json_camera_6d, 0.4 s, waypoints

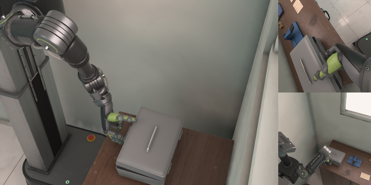R -44 140 1262, 89 47 0, -43 82 37, 70, tips 16 -7 112, 23 69 114, 8 90 115, -12 39 65, -24 38 60. Camera 1100, -2 -68 -73
{"arm": {"position": [-0.044, 0.140, 1.262], "rotation": [-0.176, 0.329, -0.928, -0.431, 0.822, 0.373], "gripper": 0.070, "thumb": [0.016, -0.007, 0.112], "index": [0.023, 0.069, 0.114], "middle": [0.008, 0.090, 0.115], "ring": [-0.012, 0.039, 0.065], "little": [-0.024, 0.038, 0.060]}}

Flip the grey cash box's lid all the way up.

{"arm": {"position": [-0.045, 0.147, 1.267], "rotation": [-0.175, 0.330, -0.928, -0.432, 0.821, 0.374], "gripper": 0.082, "thumb": [0.016, -0.007, 0.112], "index": [0.030, 0.078, 0.114], "middle": [0.003, 0.103, 0.113], "ring": [-0.012, 0.039, 0.064], "little": [-0.024, 0.037, 0.060]}}
